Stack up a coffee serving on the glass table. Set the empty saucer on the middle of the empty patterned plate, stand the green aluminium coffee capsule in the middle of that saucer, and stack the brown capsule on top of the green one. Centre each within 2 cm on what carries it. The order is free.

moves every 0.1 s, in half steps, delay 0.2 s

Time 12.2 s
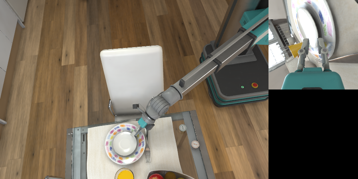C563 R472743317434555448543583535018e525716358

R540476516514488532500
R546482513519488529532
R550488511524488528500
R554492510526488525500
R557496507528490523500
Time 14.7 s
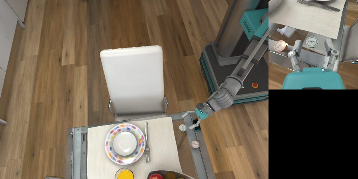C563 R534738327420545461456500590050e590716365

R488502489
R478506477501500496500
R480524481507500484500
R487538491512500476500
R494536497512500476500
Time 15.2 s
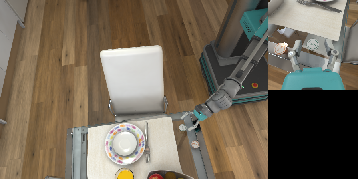C563 R532738325420546461456500590050e587716363

R499528499509500481500
R500518500507500487500
R500512500504500493500
R500506500501500496500
hold
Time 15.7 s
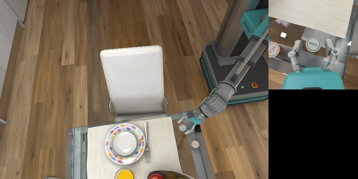C563 R530746323430563466456500590050e581716359

hold
R501500499500500500484
hold
hold
hold
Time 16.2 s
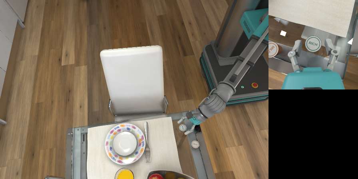C563 R530747323431565467456500590049e580716358

hold
hold
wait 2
R497492500497500506500
R494480500493500513500
R489468498491500522500
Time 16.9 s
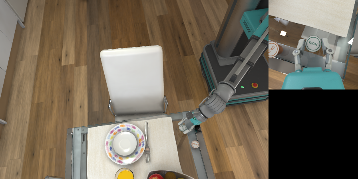C563 R530747323430563466456500590036e580716358

R476458494488500527500
R446458488487500526500
R419464481488500522500
R400478478493500513500
R393492476
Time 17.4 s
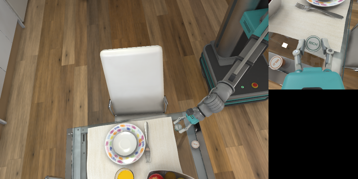C563 R521738321420546461456500590036e579716359

R390500477
R392500478500500500500
R393502479
R393502479501500499500
R396502479
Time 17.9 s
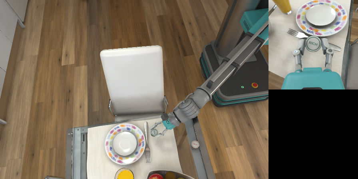C563 R492736315419542460456500590036e553716352

R403502480501500499500
R423502485
R446502490
R474500495500500500500
hold
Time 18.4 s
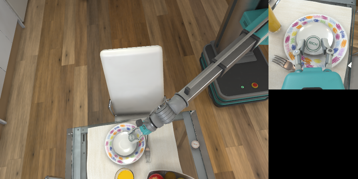C563 R467737310419544461456500590036e527716345

hold
hold
R484504491501500496500
R470512483503500491500
R470522483508500486500
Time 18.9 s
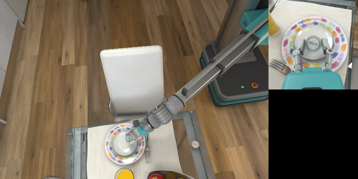C563 R465737310419544461456500590036e524716345

R478526488509500481500
R489524495507500484500
R496518499505500489500
R500512500504500493500
R500508500503500494514
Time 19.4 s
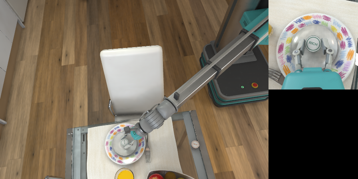C563 R459744306426557464456500590036e515716339

R500504500
hold
hold
hold
hold
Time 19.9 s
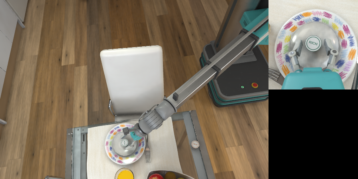C563 R459745306428559465456500590050e514716339

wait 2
R506494503499500504500
R511488505497500509500
R523480508493500513500
R534474507491500516500
R560468509491500519500
R582470509491500519500
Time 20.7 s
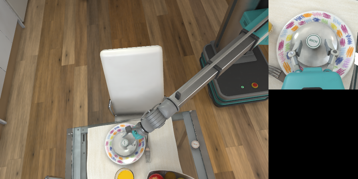C563 R461742307425555463456500590050e518716340

R599476503493500513500
R603486498497500509500
R606494495
R605500497
R605502494
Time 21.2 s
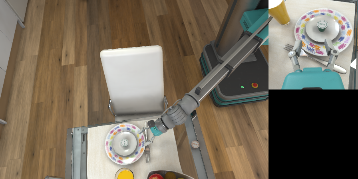C563 R484736308418541460456500590050e542716344

R605502494500500497500
R605504494
R606504495
R605504497503500497500
R605506494
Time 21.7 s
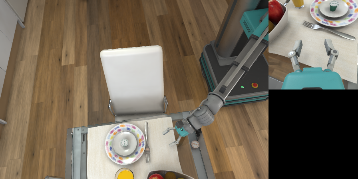C563 R512736307419542460456500590050e569716345

R602506494501500496500
R593506494
R572504496
R549504497501500499500
R525502499
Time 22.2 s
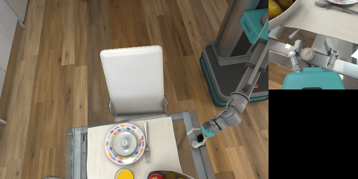C563 R540737306419544461456500590050e594716345

R508500500
hold
hold
R490510496504500493500
R481522491505500486500
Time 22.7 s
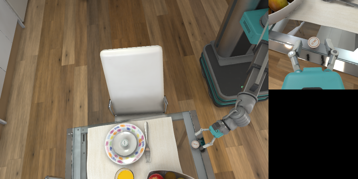C563 R547738305420545461456500590050e600716345

R480530489509498481500
R484532493511498480500
R490526496509500481500
R496520496507500484500
R499514499504500490500
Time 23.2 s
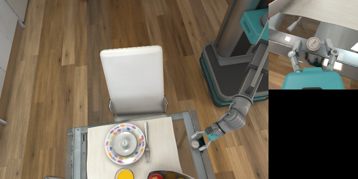C563 R543744303426557464456500590050e593716342

R499510499503500494500
hold
hold
R500500503500500500484
hold
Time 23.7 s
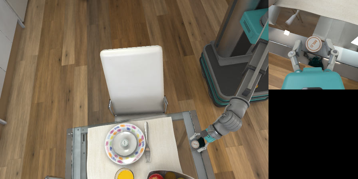C563 R542747303431564466456500590050e590716340

R500500500
hold
hold
hold
hold
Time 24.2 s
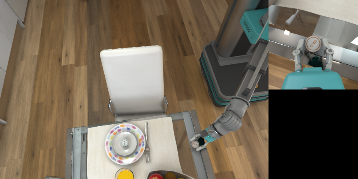C563 R542747303431564466456500590036e590716340

hold
R500496500
R500482500e500482500
R500466500e500466500
R500458500e500460500
R500464500e500464500
R500480500e500480500
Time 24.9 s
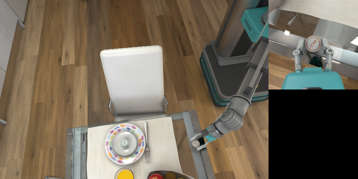C563 R542742303431564466456500590035e590712340

hold
hold
hold
hold
R483498503499500501500
R463494507499500504500
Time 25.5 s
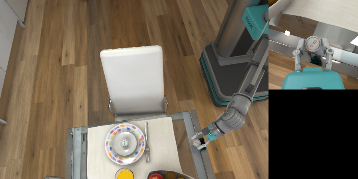C563 R542739303431564466456500590035e590707340

R439492509497500506500
R422490510496500507500
R408488510496500507500
R404488512496500507500
R401488514496500507500
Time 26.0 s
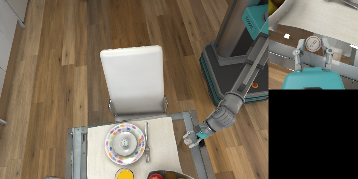C563 R530737305429561465456500590035e580707341

R401490514497500506500
R401492514497500506500
R400492513
R403492513499500504500
R403494513499502504500
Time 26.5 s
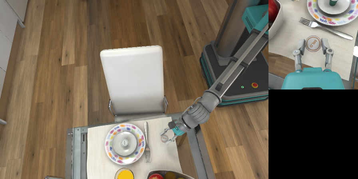C563 R501735309426556463456501590035e552707344

R406496513
R415496511499500501500
R434496509
R455498507
R476500505
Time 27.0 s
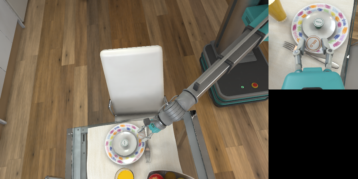C563 R478734312424554463456500590035e534707346

hold
hold
hold
hold
R486500492
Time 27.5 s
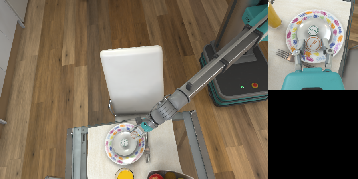C563 R472734313424554463456500590035e528707346

R470502483501500499500
R454508476504500496500
R450510475504500493500
R457514479504500490500
R473514485504500490500
R487512493505500491500
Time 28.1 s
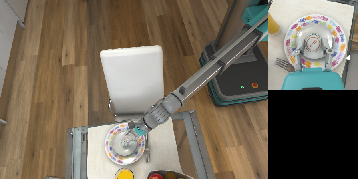C563 R463735308426557464456500590035e519707341

R494512497504500493500
R497508500503500494500
R500506500501500496515
hold
hold
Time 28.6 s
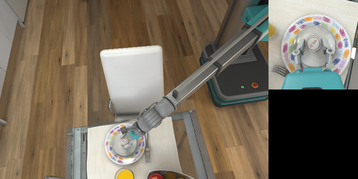C563 R459738306430563466456500590035e513707338

hold
hold
hold
hold
hold
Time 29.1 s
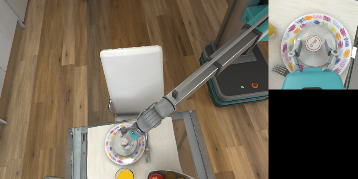C563 R459739306431564466456500590050e512707338

R503494503499500504500
R509488505496500507500
R519482509495500511500
R530476515493500516500
R549466524489500520500
R565460533488500524500
R573464536491500522500
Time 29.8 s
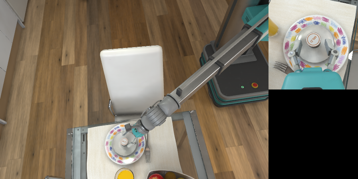C563 R463735308426557464456500590050e518707341

R573470536492500517500
R559478528493500513500
R539486520496500507500
R519496509
hold
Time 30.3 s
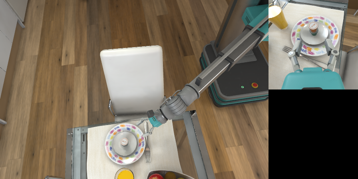C563 R481727317418540460456500590050e540707352

R500500500
hold
hold
hold
hold
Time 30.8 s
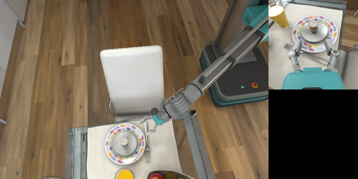C563 R483726318417539459456500590050e543707354

hold
hold
hold
hold
